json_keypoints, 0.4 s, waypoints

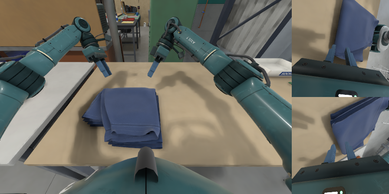R 545 -21 126, -33 46 -83, -93 2 37, 30. L 549 187 124, -35 -42 -84, -93 3 37, 30. Base. Head 0 43. Camera 112 0 377, 73 0 -68, 0 -100 0
{"right": {"points": [584.3, -75.7, 225.6, 568.6, -21.4, 116.8, 521.9, -20.5, 135.7]}, "left": {"points": [591.2, 238.0, 224.3, 526.2, 187.9, 133.2, 572.5, 186.2, 114.8]}, "base": [0.0, 0.0, 0.000], "head": [0.001, 0.752]}

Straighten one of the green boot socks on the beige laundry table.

{"right": {"points": [583.6, -75.6, 227.4, 567.7, -21.4, 118.6, 521.0, -20.5, 137.5]}, "left": {"points": [589.7, 237.6, 226.6, 524.7, 187.4, 135.6, 571.0, 185.9, 117.0]}, "base": [0.0, -0.2, 0.000], "head": [-0.002, 0.752]}
